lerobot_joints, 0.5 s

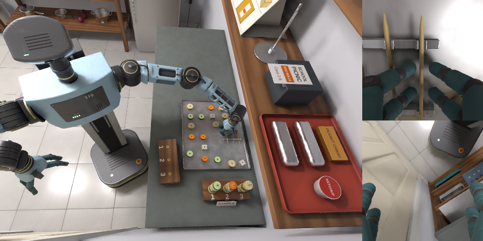R joints 143 70 -117 138 -61 93 133, 302 -219 273, 0 0 -100, -39 92 0, 112, tips 19 -66 131, 19 66 131, -19 66 131, -19 -66 131. L joints 76 68 -102 43 -75 69 -148, 434 640 20, 0 0 -100, -49 -87 0, 14, tips 19 15 131, 19 -16 131, -19 -15 131, -19 15 131. Torso joints 737. Base. Camera 671 76 1027, -38 31 -87, 52 85 8
{"right_j1.pos": 142.8, "right_j2.pos": 69.8, "right_j3.pos": -116.5, "right_j4.pos": 138.5, "right_j5.pos": -61.0, "right_j6.pos": 93.4, "right_j7.pos": 132.5, "right_grip.pos": 100, "right_thumb_x.pos": 18.6, "right_thumb_y.pos": -65.9, "right_thumb_z.pos": 131.1, "right_index_x.pos": 18.6, "right_index_y.pos": 65.7, "right_index_z.pos": 131.2, "right_middle_x.pos": -18.6, "right_middle_y.pos": 65.8, "right_middle_z.pos": 131.2, "right_ring_x.pos": -18.6, "right_ring_y.pos": -65.7, "right_ring_z.pos": 131.2, "left_j1.pos": 76.1, "left_j2.pos": 68.5, "left_j3.pos": -101.9, "left_j4.pos": 42.8, "left_j5.pos": -74.7, "left_j6.pos": 69.4, "left_j7.pos": -147.5, "left_grip.pos": 13, "left_thumb_x.pos": 18.6, "left_thumb_y.pos": 15.1, "left_thumb_z.pos": 131.2, "left_index_x.pos": 18.6, "left_index_y.pos": -15.5, "left_index_z.pos": 131.2, "left_middle_x.pos": -18.6, "left_middle_y.pos": -15.3, "left_middle_z.pos": 131.2, "left_ring_x.pos": -18.6, "left_ring_y.pos": 15.2, "left_ring_z.pos": 131.1, "t1.pos": 737.5, "forward.pos": 0.0, "left.pos": 0.0, "turn_left.pos": 0.0}

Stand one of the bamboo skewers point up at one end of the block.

{"right_j1.pos": 142.9, "right_j2.pos": 69.8, "right_j3.pos": -116.5, "right_j4.pos": 138.5, "right_j5.pos": -61.0, "right_j6.pos": 93.4, "right_j7.pos": 132.5, "right_grip.pos": 100, "right_thumb_x.pos": 18.6, "right_thumb_y.pos": -65.8, "right_thumb_z.pos": 131.2, "right_index_x.pos": 18.6, "right_index_y.pos": 65.7, "right_index_z.pos": 131.2, "right_middle_x.pos": -18.6, "right_middle_y.pos": 65.7, "right_middle_z.pos": 131.2, "right_ring_x.pos": -18.6, "right_ring_y.pos": -65.7, "right_ring_z.pos": 131.2, "left_j1.pos": 76.7, "left_j2.pos": 68.4, "left_j3.pos": -101.7, "left_j4.pos": 42.3, "left_j5.pos": -75.0, "left_j6.pos": 70.1, "left_j7.pos": -147.8, "left_grip.pos": 0, "left_thumb_x.pos": 18.6, "left_thumb_y.pos": 5.8, "left_thumb_z.pos": 131.2, "left_index_x.pos": 18.6, "left_index_y.pos": -6.5, "left_index_z.pos": 131.2, "left_middle_x.pos": -18.6, "left_middle_y.pos": -6.3, "left_middle_z.pos": 131.1, "left_ring_x.pos": -18.6, "left_ring_y.pos": 6.2, "left_ring_z.pos": 131.1, "t1.pos": 737.6, "forward.pos": 0.1, "left.pos": -0.1, "turn_left.pos": 0.0}
